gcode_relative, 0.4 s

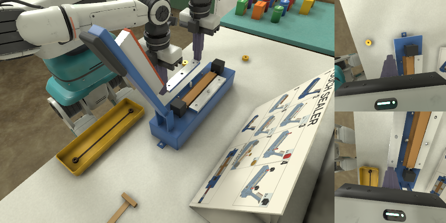R 429 48 914, 0 -1 -100, 100 7 0, 0. L 412 261 914, -1 2 -100, 100 7 0, 0. Camera 804 -300 1385, -48 46 -75, 74 67 -6

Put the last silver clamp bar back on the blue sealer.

T1 G91 G1 X33.5 Y1.4 Z6.1 A0.0 B0.0 C0.0 S0.8
T2 G91 G1 X33.7 Y1.7 Z5.8 A0.0 B0.0 C0.0 S2.0
